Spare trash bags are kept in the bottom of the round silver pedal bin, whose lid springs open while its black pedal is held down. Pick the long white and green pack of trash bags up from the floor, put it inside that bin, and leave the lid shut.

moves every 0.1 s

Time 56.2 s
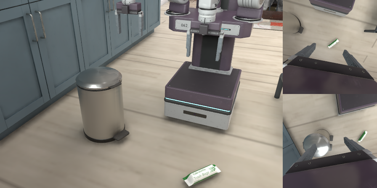C530 R484598575500600500591500458110e525492608 L562603506500600500591500458109e600507549

R501499500500500500460 L501499500500500500484
R500506496502497501460 L503506498497502501500
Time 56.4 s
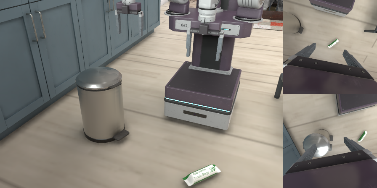C530 R484598575500600500591500458110e524492608 L562603506500600499591500457109e600507549

R498516488504493502460 L508517493493505502500
R496525481507489503460 L512526489489507502500
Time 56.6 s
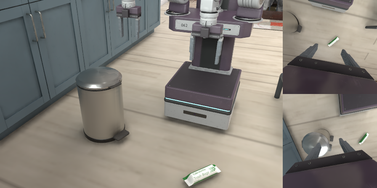C530 R483603572498600505593503464064e523494604 L564608504498600493589499454093e601507549

R495530477509486503460 L514530487487508503500
R495533475509484504460 L515532486487510504500
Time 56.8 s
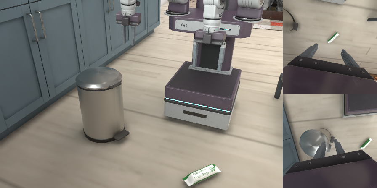C530 R482610567496599512597507475024e519499597 L567615501495599484585496448093e601506549

R496534475509484504465 L517533485487511505500
R496534475509484505500 L517533484488511506500
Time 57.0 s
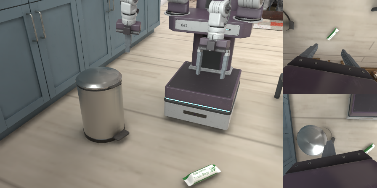C530 R481617561491598518599511488000e517506588 L570623498490597476581494442093e602507547

R495534475508484505500 L516531484489512507500
R495532476507485505500 L516528484491512507500
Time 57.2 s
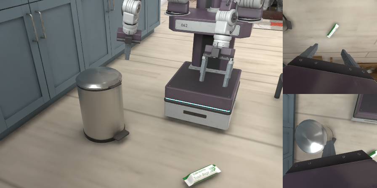C530 R480625556486596523599514500000e516514581 L573630494482594470576494435093e603510543

R496529479507487505500 L514524486493511508500
R497527481507488505500 L513522486495511509500
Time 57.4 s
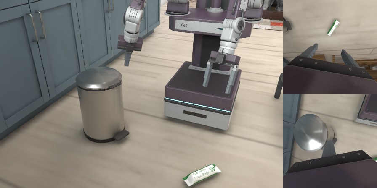C530 R479631552480594527598517510000e516521575 L576635491474591468570495429093e606514538

R496529479507486506500 L513523486495511509500
R496532478507485506500 L515524485495512510500
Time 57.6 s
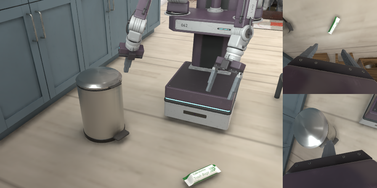C530 R478638547474592530596520521000e517530569 L579640488465588468564497423093e610519532

R495534479508484506500 L516525484495513510500
R494534480508484507500 L516525486495513510500
